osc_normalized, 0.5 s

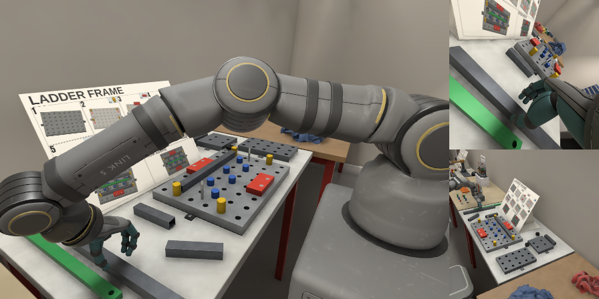R 491 227 17, 0 0 -100, 0 -100 0, 32, tips 13 17 104, 20 62 106, 6 62 106. Base. Camera 141 433 388, 46 -81 -37, -86 -50 3

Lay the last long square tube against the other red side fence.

[0.000, -0.005, -0.105, 0.000, 0.000, 0.000, 0.19, 0.000, 0.000, 0.000, 0.000, 0.000, 0.000, 0.000, 0.000, 0.000, 0.000, 0.000, 0.000]
